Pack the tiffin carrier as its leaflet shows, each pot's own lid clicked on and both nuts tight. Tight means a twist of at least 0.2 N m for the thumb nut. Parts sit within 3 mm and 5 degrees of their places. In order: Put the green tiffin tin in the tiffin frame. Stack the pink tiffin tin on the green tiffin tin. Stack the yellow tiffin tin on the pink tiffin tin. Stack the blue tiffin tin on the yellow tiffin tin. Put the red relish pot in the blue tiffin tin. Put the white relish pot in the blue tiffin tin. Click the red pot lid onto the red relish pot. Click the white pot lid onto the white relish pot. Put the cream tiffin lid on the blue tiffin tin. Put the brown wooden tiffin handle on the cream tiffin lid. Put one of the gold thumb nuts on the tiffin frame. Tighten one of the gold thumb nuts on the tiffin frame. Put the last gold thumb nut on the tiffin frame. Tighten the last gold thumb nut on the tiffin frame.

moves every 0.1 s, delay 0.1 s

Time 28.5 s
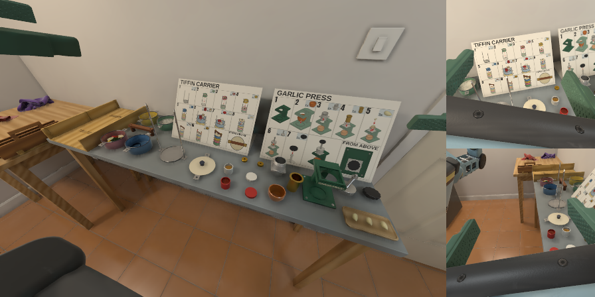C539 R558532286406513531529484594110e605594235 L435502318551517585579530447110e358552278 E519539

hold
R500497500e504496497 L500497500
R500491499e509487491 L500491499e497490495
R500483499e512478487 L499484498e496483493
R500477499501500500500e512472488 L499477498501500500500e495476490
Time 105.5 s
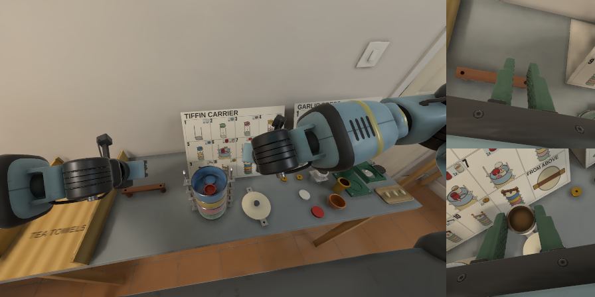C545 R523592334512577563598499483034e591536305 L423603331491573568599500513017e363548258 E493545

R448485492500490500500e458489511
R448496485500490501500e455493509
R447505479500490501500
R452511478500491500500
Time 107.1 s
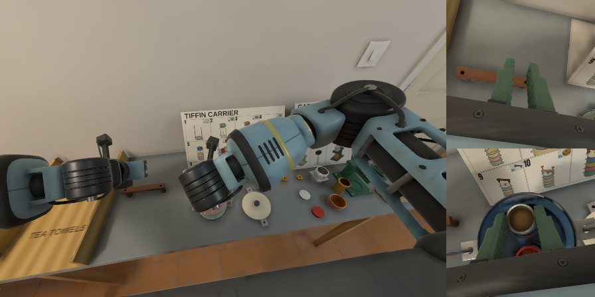C545 R484603323496576565600499508034e557540312 L423603331491573567599500513017e363548257 E493545

hold
R500501500
hold
hold
R500500500500500500510
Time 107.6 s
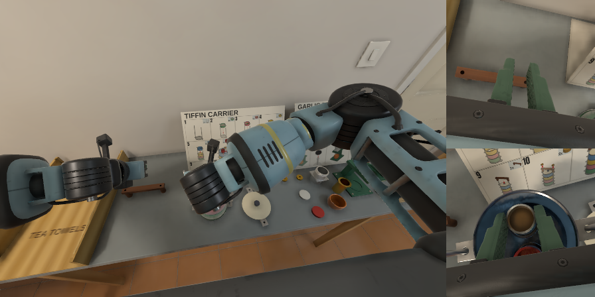C545 R484604323496576565600499508034e556542312 L423603331491573567599500513017e363548257 E493545

R500500500500500500507
hold
hold
R500499500
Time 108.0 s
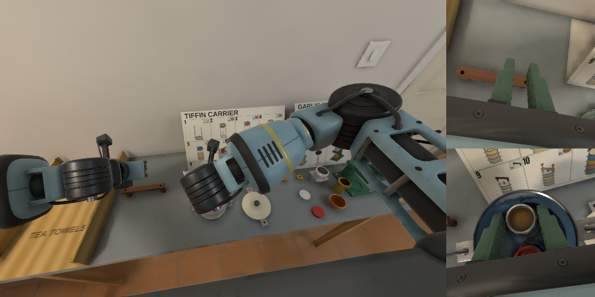C545 R484604323496576565600499508041e556542312 L423603331491573567599500513017e363548257 E493545

R500491498
R500480497
R500472495
R502468496
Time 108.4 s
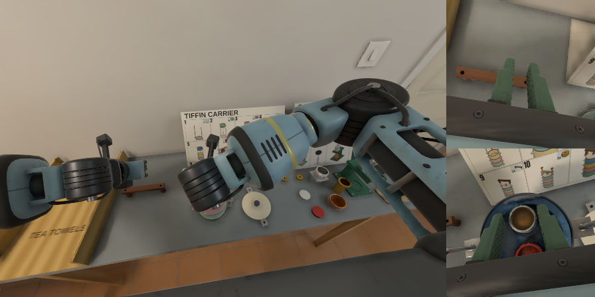C545 R484600322496576565600499508041e557540312 L423603331491573567599500513017e363548257 E493545

R509466502498501500500e514478497
R517468511496501500503
R528481518494502500500
R539498521492502500500
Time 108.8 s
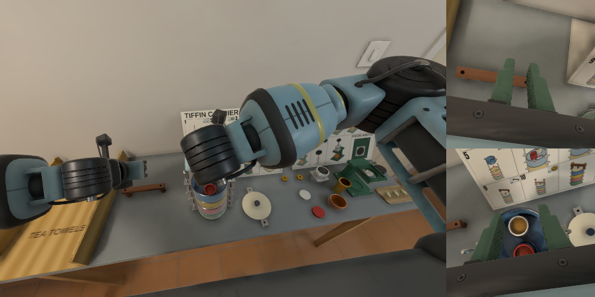C545 R489584324496579562600500507044e563531310 L424603330491573567599500513017e363548257 E493545

R546511515492502500500
R548517505492502500500e549510489
R548520496490503500500e549509485
R548521492488504500504e548511482
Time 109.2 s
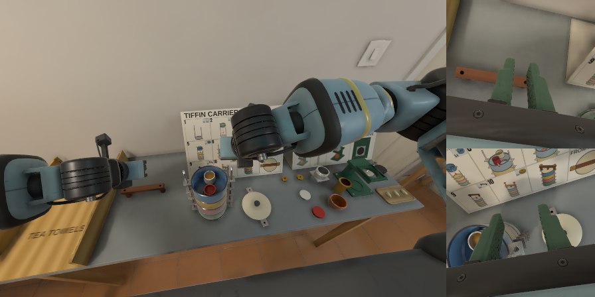C545 R506588329498585553600500504044e584533307 L424603330491573567599500513017e362548257 E493545

R547521491489503500500e546511479
R547525489489503500500
R546522489490503500500
R546522488491503500500
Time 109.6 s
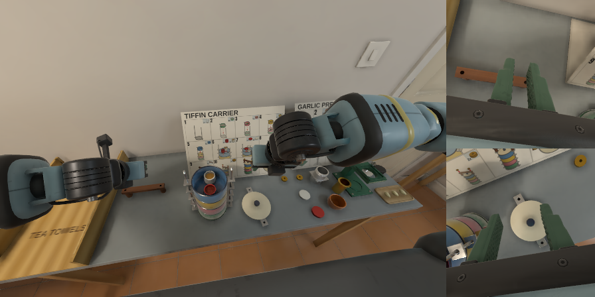C545 R530600324499593536600501498048e604540298 L423603331491573567599500513017e363548257 E493545

R546522488491503500500
R546523488491502500504
R546523488491502500500
R546522488491503500500e529505464
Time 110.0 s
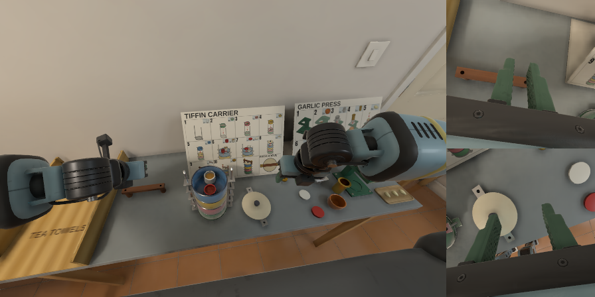C545 R550610319500597523600501495052e621546284 L423603331491573568599500513017e363548257 E493545

R547522488491503500500
R546521488491502500500
R545521488491502500500
R544524489491503500503
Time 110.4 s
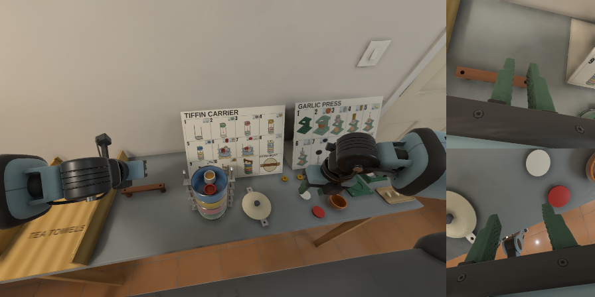C545 R570618313500600509600501491052e632548268 L424603330491573567599500513017e362548257 E493545

R535529491493502500500
R525532494496501500500
R513522497498501500500
hold
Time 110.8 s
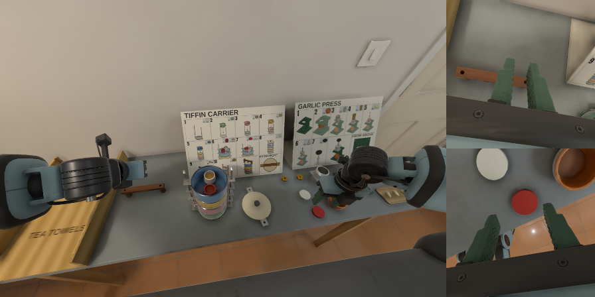C545 R584631309500600500599500488055e636551258 L423603330491573567599500513017e362548257 E493545

R500500500
hold
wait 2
R500516500
R500532499500500499500
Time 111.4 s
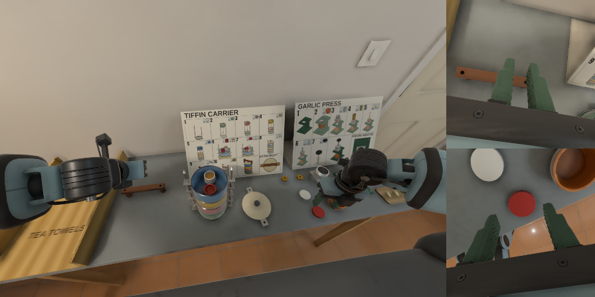C545 R584631309500600500599500488055e636551258 L424603330491573567599500513017e363548257 E493545

R500533498e494506512
R500524499e495503510
R500512500
hold
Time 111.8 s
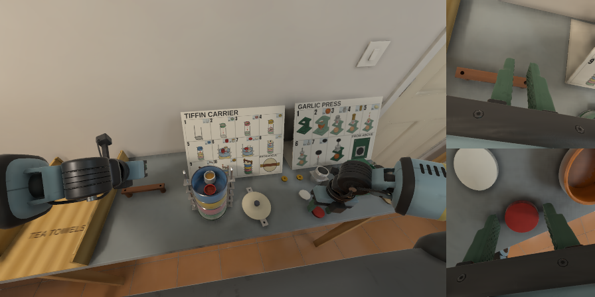C545 R584644309501600500599499488055e634553263 L423603331491573568599500513017e363548257 E493545

hold
hold
R500500500500500500460
R500500500500500500460
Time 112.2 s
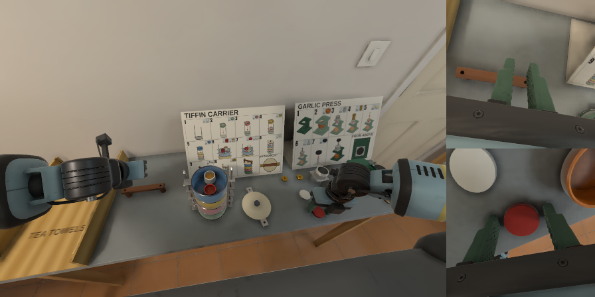C545 R585645309501600500599499488055e634553263 L424603330491573567599500513017e363548257 E493545

R500500500500500500460
R500500500500500500490
R500500500499500500490
R500500500499500500490
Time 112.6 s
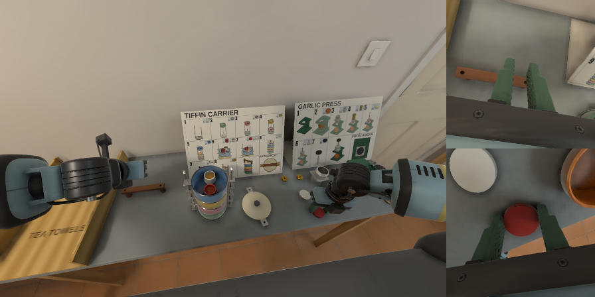C545 R585645309501600500599499488041e634553263 L424603330491573567599500513017e363548257 E493545

hold
hold
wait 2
R500494500
R500485500
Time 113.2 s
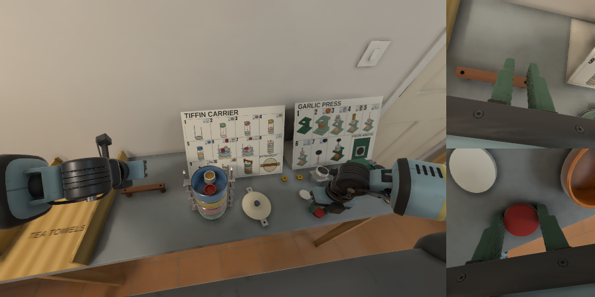C545 R585645309501600499599499488041e634554263 L424603330491573567599500513017e363548257 E493545

R500471500
R500461500
R500473500500500500500
R500490500
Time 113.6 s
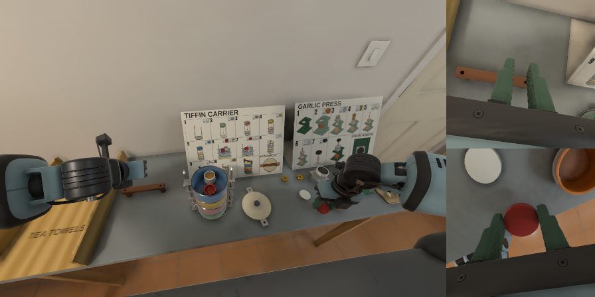C545 R584633309501600500599499488041e636551259 L424603330491573567599500513017e363548257 E493545

R500500500
hold
hold
hold
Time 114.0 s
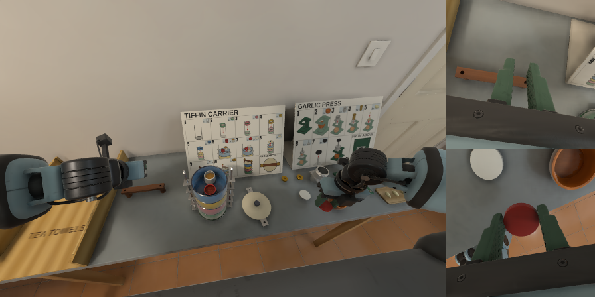C545 R584631309501600500599499488041e636551258 L423603330491573567599500513017e363548257 E493545

R480490496500499500500
R460479493500498500500
R452474491500497500500
R453475491500497500500e483492532
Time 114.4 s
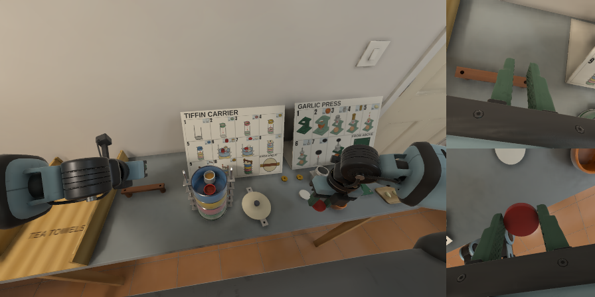C545 R573625307501600500599499490041e634550263 L423603330491573567599500513017e362548257 E493545

R453475491500497500500
R453475491499497500500
R453475491499497500500
R453475492500497500500
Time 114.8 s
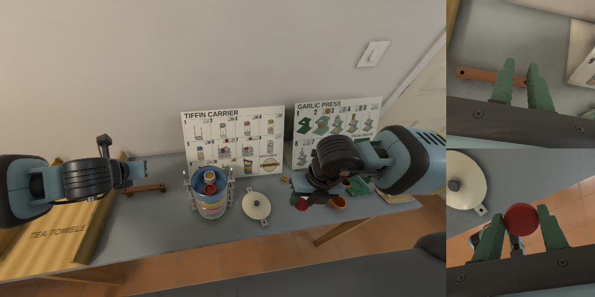C545 R553614303501600500600499494041e626547278 L423603331491573567599501513017e363548257 E493545

R453476493500497500500e464486537
R451477494499496500500e458483537
R451478496499496500500e457484533
R451478498500497501500
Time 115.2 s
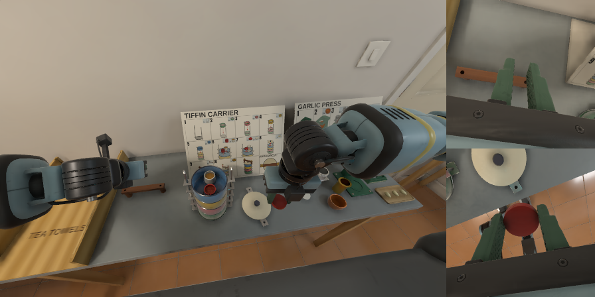C545 R532604301502600499600498499041e610542294 L423603330491573567599500513017e363548257 E493545

R450480501500497501500
R450482504500497500500
R450485509500498500500
R449487513500498501500e450491514
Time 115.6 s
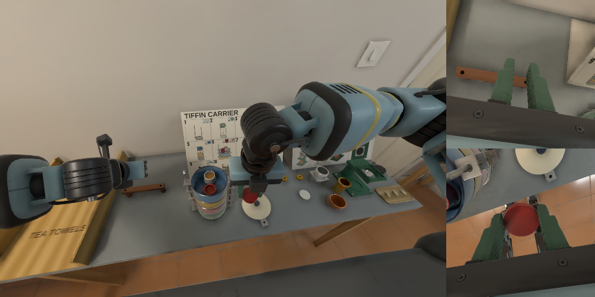C545 R510595302502600500600498504041e589537306 L423603331491573567599501513017e363548257 E493545

R449490516500497501500e451492510
R452494517500497500500
R464508514501498501500
R479523508501498501500
